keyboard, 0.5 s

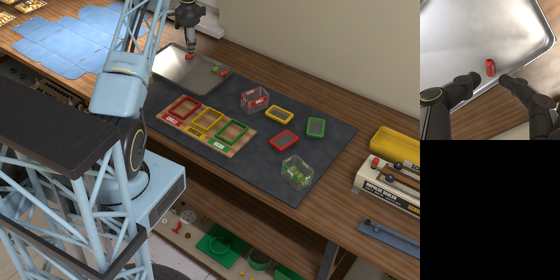R -82 1037 1577, 0 100 -3, -19 3 98, 28, tips 0 -27 176, 30 124 157, 0 24 178, -30 125 157. Base. Camera 1119, 0 70 71, 100 0 0

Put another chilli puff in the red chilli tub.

> a1 f13 w1 i1 q4
